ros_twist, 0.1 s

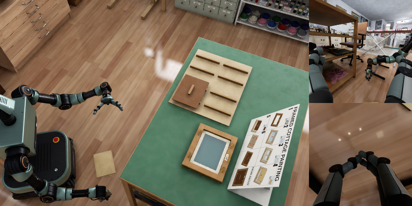R 451 -328 90, 0 13 -99, 84 54 6, 0, tips 0 -6 145, 12 3 146, -12 4 146. L 582 103 542, 0 -98 19, -100 0 1, 126, tips 0 91 135, 12 -90 136, -12 -90 136. Base. Camera 730 -934 2153, 9 54 -84, 98 -19 -2

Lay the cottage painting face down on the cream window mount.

right_twist: {linear: {x: 0.000, y: 0.000, z: 0.000}, angular: {x: 0.00, y: 0.00, z: 0.00}}
right_gripper: {position: 0.000}
right_thumb: {thumb_x: 0.000, thumb_y: 0.000, thumb_z: 0.000}
right_index: {index_x: 0.000, index_y: 0.000, index_z: 0.000}
right_middle: {middle_x: 0.000, middle_y: 0.000, middle_z: 0.000}
left_twist: {linear: {x: 0.000, y: 0.000, z: 0.000}, angular: {x: 0.00, y: 0.00, z: 0.00}}
left_gripper: {position: 0.126}
left_thumb: {thumb_x: 0.000, thumb_y: 0.000, thumb_z: 0.000}
left_index: {index_x: 0.000, index_y: 0.000, index_z: 0.000}
left_middle: {middle_x: 0.000, middle_y: 0.000, middle_z: 0.000}
cmd_vel: {linear: {x: -0.035, y: -0.152}, angular: {z: 0.19}}
